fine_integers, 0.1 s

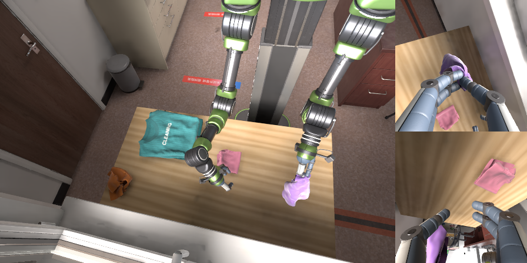R 614 -181 980, -21 44 -88, -87 -49 -4, 40, tips 0 -29 146, 12 28 147, -12 28 147. L 582 101 1142, 39 17 -91, 84 -47 27, 0, tips 0 5 145, 12 -6 147, -12 -7 147. Base. Camera 881 -146 2022, -41 -20 -89, -21 97 -11
61379,-18067,98017,-24226,13943,5913,4024,0,-2921,14556,1151,2824,14679,-1151,2802,14709,58206,10059,114222,25563,15787,6598,0,0,533,14462,1152,-552,14733,-1152,-677,14670,0,0,0

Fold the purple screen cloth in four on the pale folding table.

62002,-13623,97664,-23603,13595,7199,4006,0,-2962,14560,1151,2849,14682,-1152,2865,14717,57883,10380,114155,24944,17114,6670,0,0,-1118,13601,1152,954,14019,-1152,700,14052,1,3,2
